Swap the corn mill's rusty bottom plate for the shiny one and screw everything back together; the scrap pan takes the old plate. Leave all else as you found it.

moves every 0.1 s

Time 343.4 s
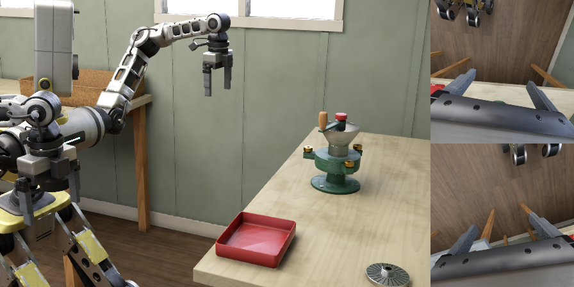C519 R415617483500600500552500585110e343569486 L501592647500600500552500585110e440556681

hold
R500498500 L500498500
R500493500e500493500 L500493500e500493500
R500487500e500486500 L500487500e500486500
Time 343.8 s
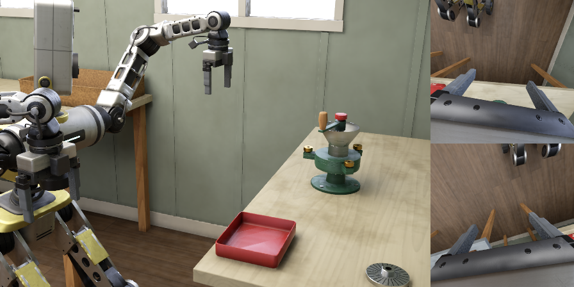C519 R415615483500600500552500585110e343568486 L501589647500600500552500585110e440555681

R500482500e500481500 L500482500e500481500
R500477500e500479501 L500477500e500479499
R500475500e500478501 L500475500e500479498
R500478500e500480500 L500478500e500480499
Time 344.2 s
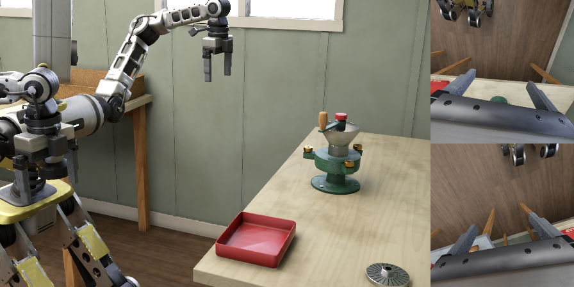C519 R415605483500600500552500585110e343559486 L501579647500600500552500585110e440546680

R500480500e500480500 L500481500e500480500
R500481500e500480500 L500481500e500480501
R500480500e500480500 L500480500e500480501
R500480500e500480500 L500480500e500480500
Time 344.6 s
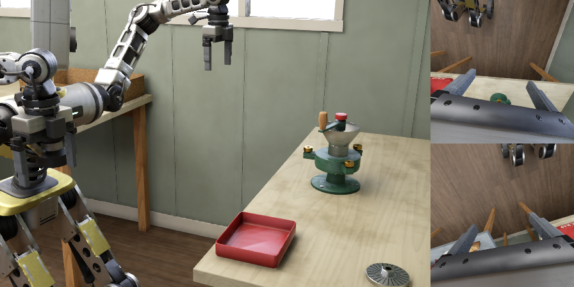C519 R415596483500600500552500585110e343549486 L501570647500600500552500585110e440537680

R500481500e500480500 L500480500e500480500
R500480500e500480500 L500479500e500480500
R500480500e500480500 L500481500e500480500
R500480500e500480500 L500481500e500480500
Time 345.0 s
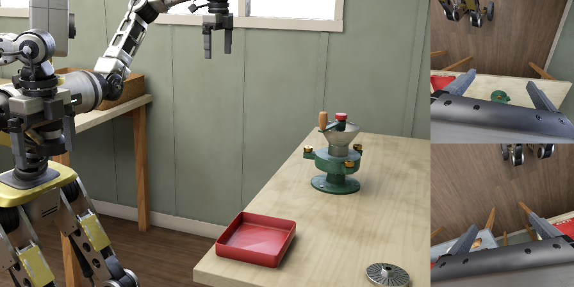C519 R415588483500600500552500585110e343541486 L501562647500600500552500585110e440528680

R500481500e500480500 L500480500e500480500
R500482500e500481499 L500481500e500481501
R500485500e500482499 L500485500e500482502
R500491500e500487499 L500491500e500486502
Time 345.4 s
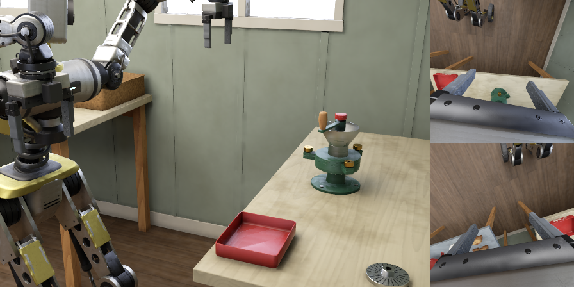C519 R415579483500600500552500585110e343532486 L501554647500600500552500585110e440519680

R500497500
hold
hold
hold
hold
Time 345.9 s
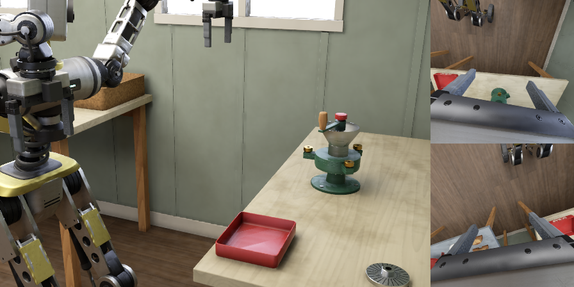C519 R415579483500600500552500585110e343531486 L501554647500600500552500585110e440518681

B500500501
B500500506
B500500515
B500500524
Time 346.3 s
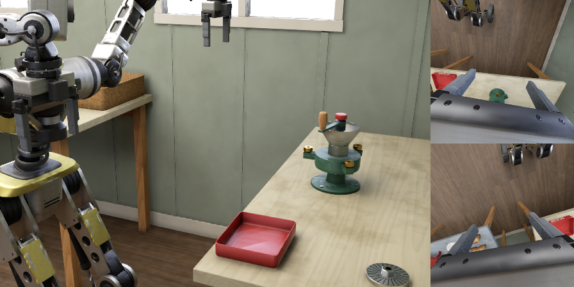C519 R418579484500600500550500587110e345531485 L499554651500600500549500587110e438518682

L500500501 B500500533
R501499500 B500500542
L500500501 B500500550
L500500501 B500500556
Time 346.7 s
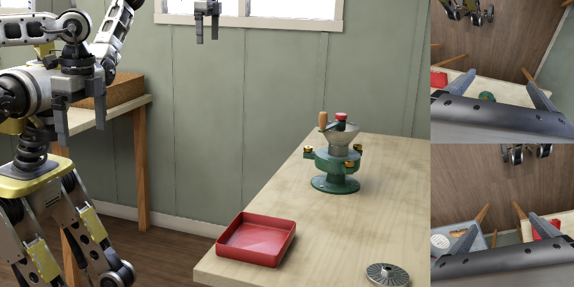C519 R434579492500600500537500593110e360530483 L491554668500600500537500593110e427518690

R500500501 B500500562
B500500568
B500500573
L499500501 B500500576
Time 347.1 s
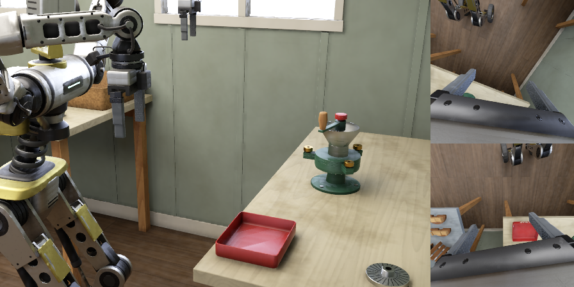C519 R453579505500600500520500598110e385530483 L476554689500600500519500598110e407518699

R501500500 B500500578
B500500579
R500500500 B500500579
B500500578
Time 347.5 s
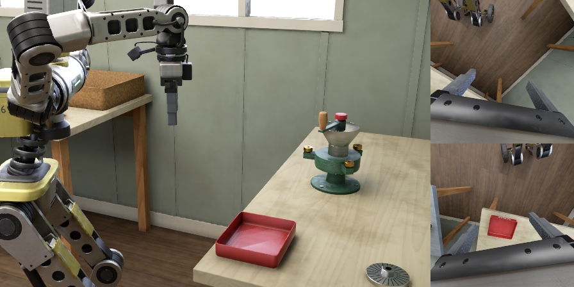C519 R476579531500600500492500600110e413530490 L447554714500600500492500600110e381518705

L500499500 B500500576
B500500572
B500500568
B500500563
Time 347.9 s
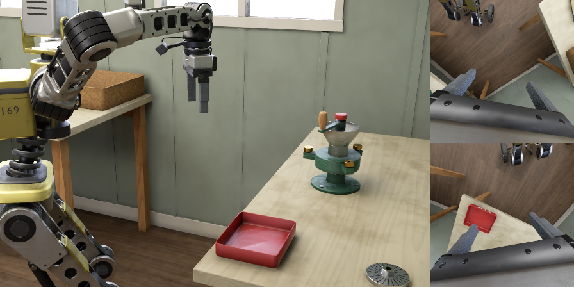C519 R487579553500600500473500596110e436530502 L423554727500600500472500596110e357518704

B500500557
L501500500 B500500550
R500500499 B500500543
L501500499 B500500535
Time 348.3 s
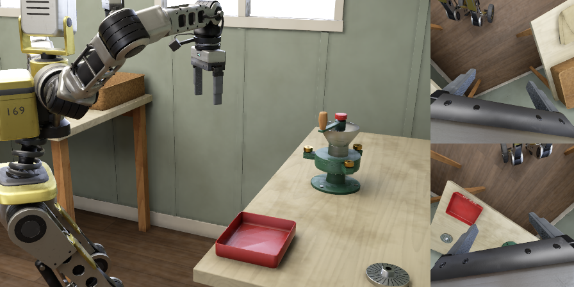C519 R493579571500600500458500591110e451530513 L403554733500600500457500591110e341518700

B500500526
B500500516
R500500499 L501500500 B500500507
B503500497
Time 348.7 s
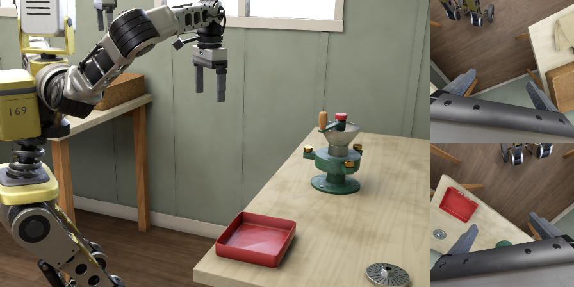C519 R494579578500600500453500588110e456530517 L395554735500600500453500588110e336518699

B510500487
B518500476
R501501500 L503501501 B527499466
L502500500 B534498457
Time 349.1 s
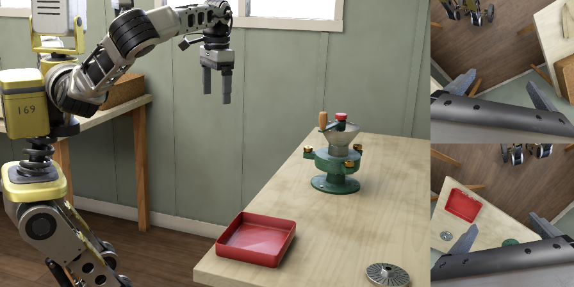C519 R500579572500600500460500592110e456531515 L415554736500600500460500592110e349518704

R501501499 B540498448
B546498441
L501500500 B551497435
R501500500 L502501500 B555496429
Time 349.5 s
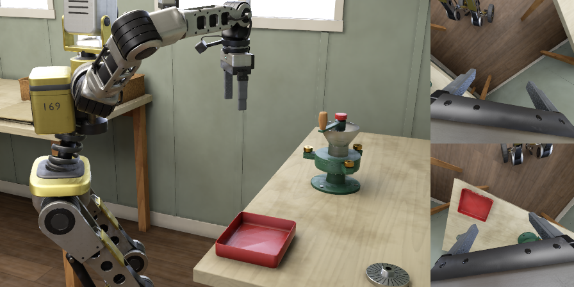C519 R512579556500600500478500598110e458531509 L460554734500600500478500598110e387518714

B557496425
R500500499 B559496424
B560496423
B559496423
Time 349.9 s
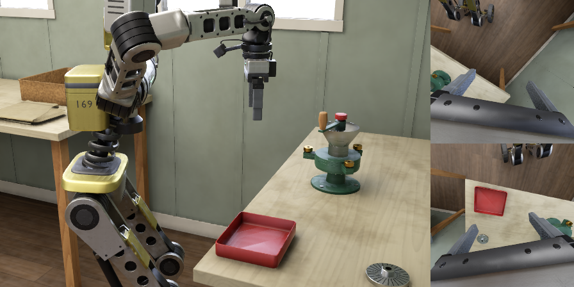C519 R522579537500600500499500600110e459531501 L508554722500600500499500600110e438518717

B557496425
L499499499 B555496430
B551497435
B546497441
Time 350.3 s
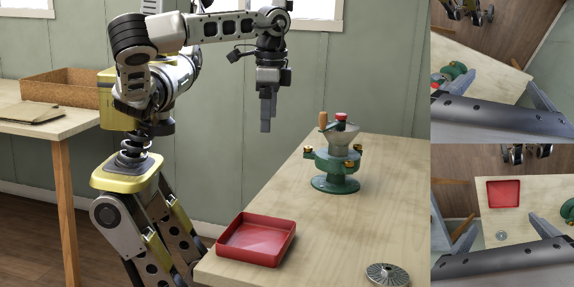C519 R527579512500600500523500597110e458531494 L559554695500600500523500597110e485518709

B540498448
B533499456
B526499466
R500500501 B518499476
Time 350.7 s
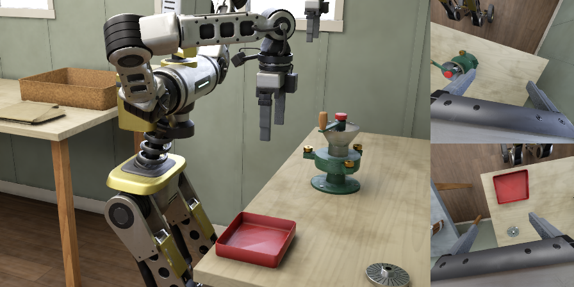C519 R528579499500600500535500594110e456531489 L582554676500600500535500594110e514518699

L498499501 B510500487
R500499501 L498499502
hold
hold
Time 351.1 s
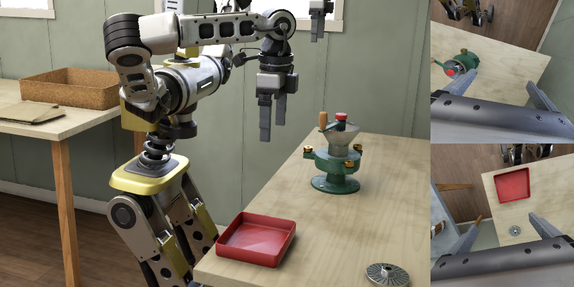C519 R528579498500600500537500593110e457531489 L583553675500600500536500593110e518518697

hold
hold
hold
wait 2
R499500498
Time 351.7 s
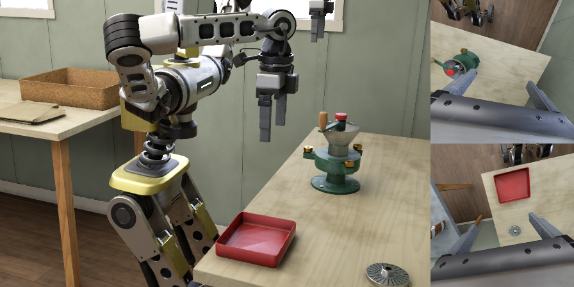C519 R528579498500600500537500593110e457531489 L584553675500600500536500593110e518518697

R497499497500500499500
R496499495
R495499493501500499500e491501500
R493499491501500498500e488501500
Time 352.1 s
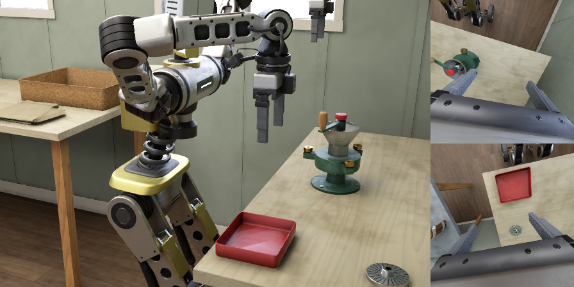C519 R526579496502600501537499593110e454531488 L584553675500600500536500593110e518518697

R492498490500500497500e486503499
R491499489501500497500e485505498
R489500489501499497500e484506498
R488500488501499497500e482508498
